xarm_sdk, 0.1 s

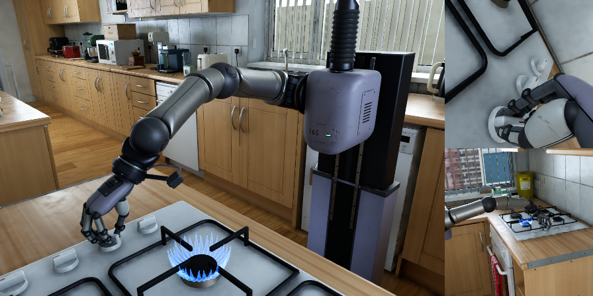R 716 -71 949, 2 -13 -99, 100 4 2, 11, tips 12 24 104, 20 41 105, 4 54 105, -10 51 102. Camera 910 457 1306, -63 -70 -34, -74 68 -2
arm.set_servo_cartesian([716.3, -71.2, 949.0, 178.9, 7.7, 91.9])
arm.set_gripper_position(115)
arm.move_thumb(12.1, 23.8, 104.1)
arm.move_index(20.0, 40.9, 104.7)
arm.move_middle(4.2, 53.5, 105.5)
arm.move_ring(-10.4, 51.2, 102.4)

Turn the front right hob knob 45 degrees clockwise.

arm.set_servo_cartesian([715.3, -68.8, 948.8, 179.1, 7.7, 91.9])
arm.set_gripper_position(0)
arm.move_thumb(17.8, 43.8, 97.1)
arm.move_index(16.7, 32.9, 100.2)
arm.move_middle(4.1, 45.0, 102.3)
arm.move_ring(-9.9, 46.7, 100.7)
